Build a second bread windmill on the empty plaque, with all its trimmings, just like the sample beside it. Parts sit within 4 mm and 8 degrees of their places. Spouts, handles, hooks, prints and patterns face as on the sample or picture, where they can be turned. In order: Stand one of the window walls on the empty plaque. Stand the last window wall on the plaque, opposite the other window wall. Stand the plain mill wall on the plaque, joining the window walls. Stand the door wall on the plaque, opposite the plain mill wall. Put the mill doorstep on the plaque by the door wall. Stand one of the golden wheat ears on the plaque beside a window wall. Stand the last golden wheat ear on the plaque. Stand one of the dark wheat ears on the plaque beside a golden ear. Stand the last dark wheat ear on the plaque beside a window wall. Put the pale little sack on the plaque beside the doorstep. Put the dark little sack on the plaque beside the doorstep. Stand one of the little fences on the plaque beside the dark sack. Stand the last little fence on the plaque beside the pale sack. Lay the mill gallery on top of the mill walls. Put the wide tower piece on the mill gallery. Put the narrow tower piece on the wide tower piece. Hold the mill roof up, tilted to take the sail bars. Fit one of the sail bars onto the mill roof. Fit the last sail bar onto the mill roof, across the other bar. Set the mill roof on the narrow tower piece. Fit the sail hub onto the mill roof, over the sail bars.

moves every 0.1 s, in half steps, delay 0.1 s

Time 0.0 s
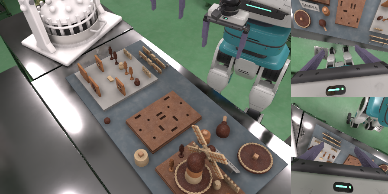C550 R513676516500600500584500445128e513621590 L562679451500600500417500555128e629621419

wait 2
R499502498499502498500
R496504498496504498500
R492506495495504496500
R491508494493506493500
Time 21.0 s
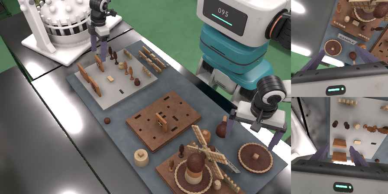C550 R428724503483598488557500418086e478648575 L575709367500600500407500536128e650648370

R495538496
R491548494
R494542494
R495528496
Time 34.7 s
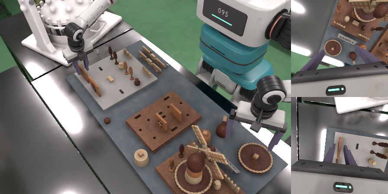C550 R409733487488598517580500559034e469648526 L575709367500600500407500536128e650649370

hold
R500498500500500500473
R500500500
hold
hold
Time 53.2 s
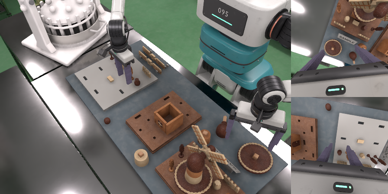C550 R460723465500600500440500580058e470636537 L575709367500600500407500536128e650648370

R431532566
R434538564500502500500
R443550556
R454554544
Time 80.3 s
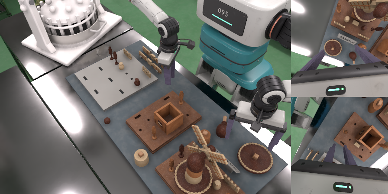C550 R509716454503600498460500409033e471637521 L575709367500600500407500536128e650648370

R421492573500500496500e486504611
R422494574500500496500
R422498574500500496500
R421498573500500496500
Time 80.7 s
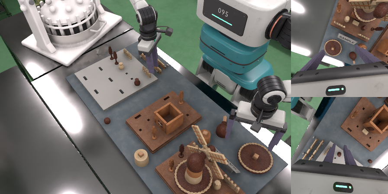C550 R492714471507600497460500408033e470640546 L575709367500600500407500536128e650648370

R421500573500500496500
R421500573498500497500
R422502574498500497500e523514573
R422504574500500496500
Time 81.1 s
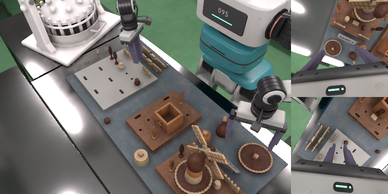C550 R474714487511599495460500409033e474645565 L575709367500600500407500536128e650648370

R421504573500500496500
R422506572498500497500
R423508573500500496500
R422510574500500496500
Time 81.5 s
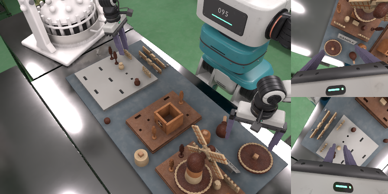C550 R457716503516599493460500409033e479648576 L575709367500600500407500536128e650648370

R422514572498500497500
R427520568499500498500
R434522564499500498500e501500502
R454524544
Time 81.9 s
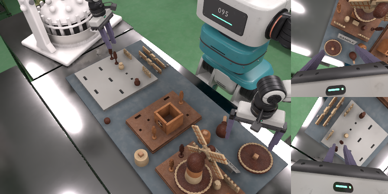C550 R441720519519598491459500409033e481650579 L575709367500600500407500536128e650648370

R476522522
R491514508
hold
hold
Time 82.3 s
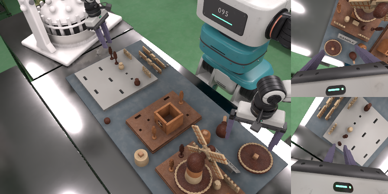C550 R438723522519598491459500409033e481650579 L575709367500600500407500536128e650648370

hold
hold
R503512498
R507526496
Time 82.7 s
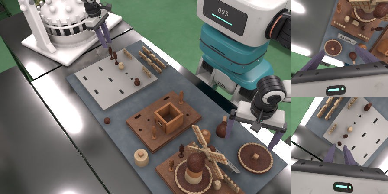C550 R438724522518598491460500409033e481651579 L575709367500600500407500536128e650648370

R509544496
R509552496
R509546496
R508532497
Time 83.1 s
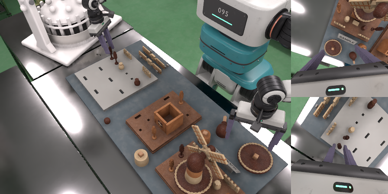C550 R440733521519598492460500409033e480653578 L575709367500600500407500536128e650648370

R503516498
R500504500500500500500
hold
R500500500500500500478
hold
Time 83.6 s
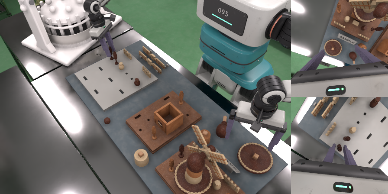C550 R441736521519598492460500409033e480653578 L575709367500600500407500536128e650648370

hold
hold
hold
hold
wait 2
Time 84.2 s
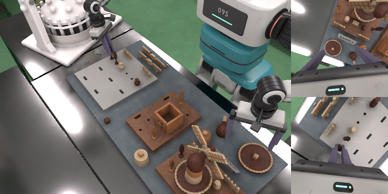C550 R441736521519598492460500409014e480653578 L575709367500600500407500536128e650648370

hold
R500500500500500500497
R500500500500500500497
R500500500500500500497
R500500500500500500497
R500500500500500500497
hold
R500500500500500500497
R500500500500500500497
R500500500500500500497
R500500500500500500497
R500498500500500500497
R500486500500500500497
R500472500500500500497
R500460500500500500497
R500454500500500500497
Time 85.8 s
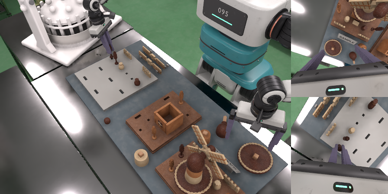C550 R441730521519598492460500409014e481652579 L575709367500600500407500536128e650648370

R500450500500500500497
R502448496502500499497
R505438482500502500497
R512430464500504500497
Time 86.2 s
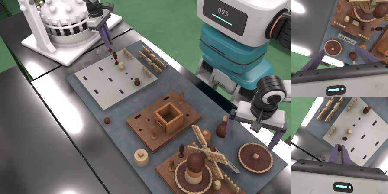C550 R441718519518598491459500409014e481650579 L575709367500600500407500536128e650648370

R522436438499508498497e483476470
R530450417501512497497e477474458
R534466402502514499497e477478453
R535478396500514500497e477478446
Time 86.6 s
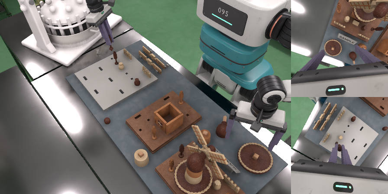C550 R447706502518598491452500413014e477645571 L575709367500600500407500536128e650648370

R537490395500512500497
R535496396498512501497
R537502395497514499497
R535506396499514498500
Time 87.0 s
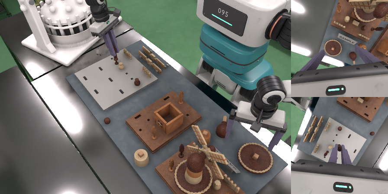C550 R455705479517598489443500418014e472642556 L575709367500600500407500536128e650648370

R535508396500514500497e487486420
R537512395498514501497e491488420
R535514396497514499497e495494418
R535518396497512499500
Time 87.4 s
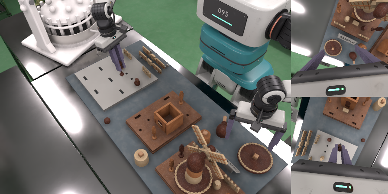C550 R463708456516598487435501424014e469640538 L575709367500600500407500536128e650648370

R534520397498512501497
R535524399498514501500
R535526399498514501497
R535530399498514501497
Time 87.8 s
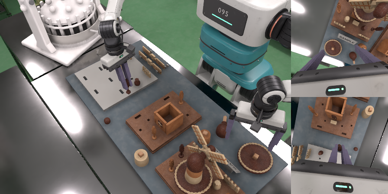C550 R471713433514598486427501431014e471642517 L575709367500600500407500536128e650648370

R533534400498514501497
R532538403498512501497
R530544409498512501497
R526548422498510501497
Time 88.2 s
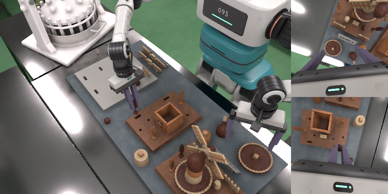C550 R478721412513598484421501439014e479647496 L575709367500600500407500536128e650648370

R515544450498506501497
R505534475
R500518493
hold
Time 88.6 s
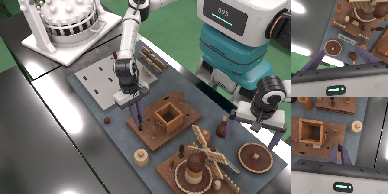C550 R481729404512598483419500441014e484652489 L575709367500600500407500536128e650648370

hold
hold
R498506501
R498510501501500502500
R500514500
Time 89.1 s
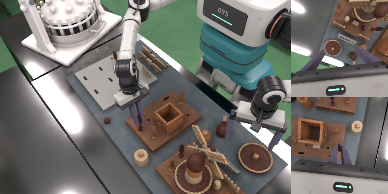C550 R480730404512598483419500441014e484653489 L575709367500600500407500536128e650648370

R501516502
R501518502
R500518500
hold
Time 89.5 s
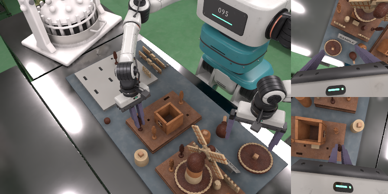C550 R481733405511598484419500441014e484654489 L575709367500600500407500536128e650648370

R500506500500500500506
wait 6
R500500500
hold
hold
hold
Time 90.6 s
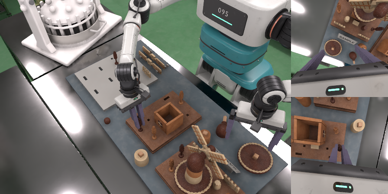C550 R481733405511598484419500441014e484654489 L575709367500600500407500536128e650648370

R500502500500500500515
R499504498
hold
R500502500
hold
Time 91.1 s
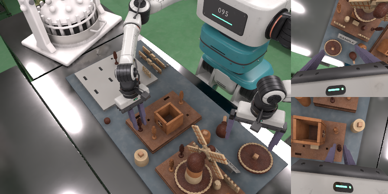C550 R481734404512598484419500441029e484655489 L575709367500600500407500536128e650648370

hold
hold
R497486502
R494466506500500500505
R493440512
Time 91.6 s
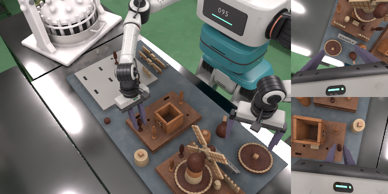C550 R480732405511598484419500441029e483653490 L575709367500600500407500536128e650648370

R491424520
R481428548503500501500
R473440577506500501500
R468458594507500503500
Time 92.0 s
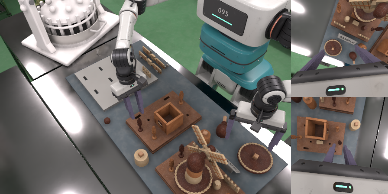C550 R477717413511598485419499441034e478644500 L575709367500600500407500536128e650648370

R466474603
R467484607506500501500
R467490607507500503500
R467496607507500503500e484486586
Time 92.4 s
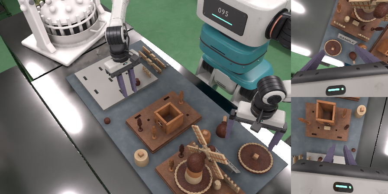C550 R470711435508599488419499441034e471640521 L575709367500600500407500536128e650648370

R467500607507500503500
R467502607507498503500
R468506609507498503500
R467506607507500503500
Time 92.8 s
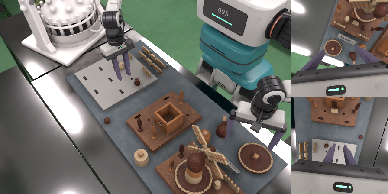C550 R462711459506599491420499441034e470639542 L575709367500600500407500536128e650648370

R469508606507500503500
R469512606507500503500e515508583
R469516606507500503500e519510578
R469520606507500503500e524516577
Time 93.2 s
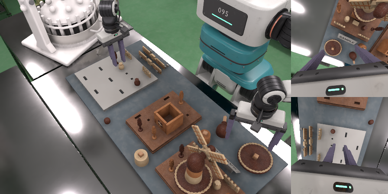C550 R455713483503600495420500441034e473642561 L575709367500600500407500536128e650648370

R467524604507500503500
R470528598505500504500
R475532587505500504500
R481532560
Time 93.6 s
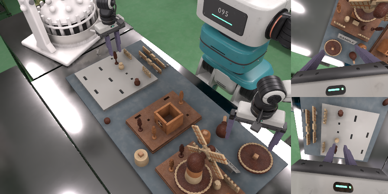C550 R449719505501600499420500441034e479647576 L575709367500600500407500536128e650648370

R489528531
R496516512
hold
hold
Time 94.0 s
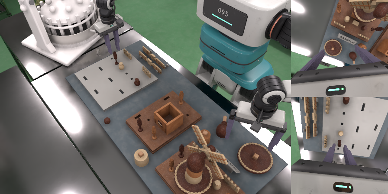C550 R447723512500600500420500441034e481649579 L575709367500600500407500536128e650648370

hold
R499510498
R501524497
R502542499
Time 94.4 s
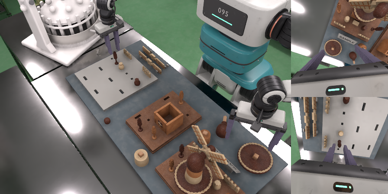C550 R447726511500600500420500441034e480649578 L575709367500600500407500536128e650648370

R500550500
R498544501
R500530500
R500514500
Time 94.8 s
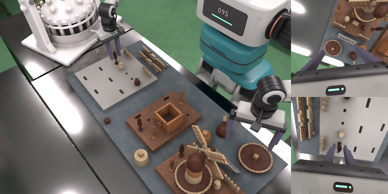C550 R447735511500600500420500441034e480651577 L575709367500600500407500536128e650648370

R500504500
hold
R500500500500500500477
hold
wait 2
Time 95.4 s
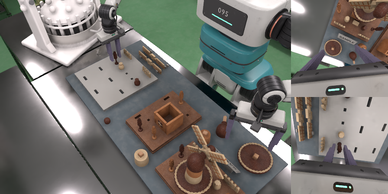C550 R447736511500600500420500441034e480651577 L575709367500600500407500536128e650648370

hold
hold
hold
hold
R500488500
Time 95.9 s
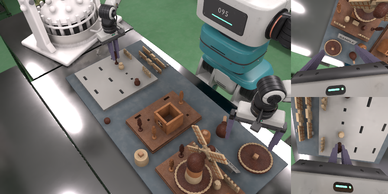C550 R447736511500600500420500441014e480651577 L575709367500600500407500536128e650648370

R500474500
R500462500
R502456496e502484499
R513448487
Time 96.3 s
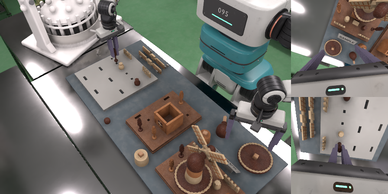C550 R447728511500600500420500441014e480649578 L575709367500600500407500536128e650649370

R528440473
R546446454
R560456438
R568466428
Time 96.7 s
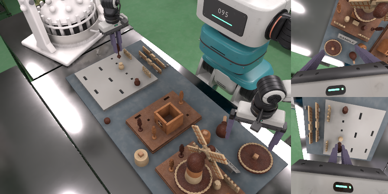C550 R456717501499600500420499441014e478645573 L575709367500600500407500536128e650649370

R569474427
R571480426
R571484426e480470432
R571486426
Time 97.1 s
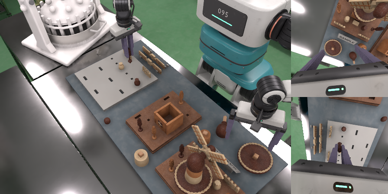C550 R472712485499600500419500441014e473639560 L575709367500600500407500536128e649648370

R571488426
R573492424
R571494426499500498500
R571496426e501480409
